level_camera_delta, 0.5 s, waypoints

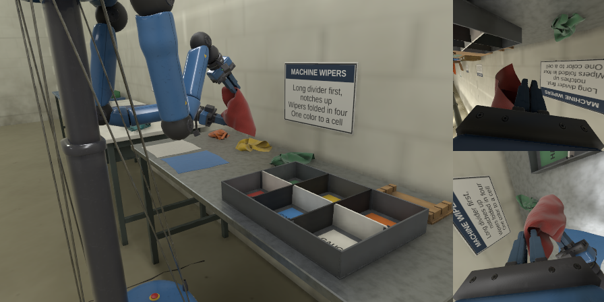R 26 135 1292, 51 76 41, -66 65 -38, 12. L 3 281 1356, 95 27 -18, 23 -18 96, 6. Base. Camera 512, -1 29 96, 100 5 0

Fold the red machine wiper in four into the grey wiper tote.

R512513487509496505497 L502447544526511518494 B500500500
